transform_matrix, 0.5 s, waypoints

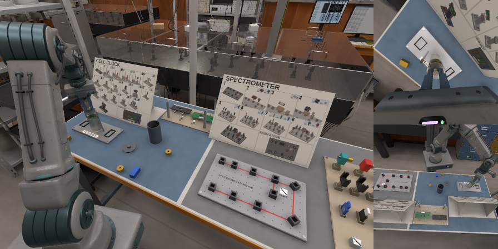R 527 258 138, 0 0 -100, 61 -79 0, 15. Base. Camera -78 -333 595, 77 16 -62, 19 -98 -1
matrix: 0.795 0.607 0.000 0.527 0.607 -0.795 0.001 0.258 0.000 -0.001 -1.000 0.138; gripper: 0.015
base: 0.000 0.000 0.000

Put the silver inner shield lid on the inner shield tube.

matrix: 0.795 0.607 0.003 0.527 0.607 -0.795 0.003 0.259 0.005 0.000 -1.000 0.123; gripper: 0.010
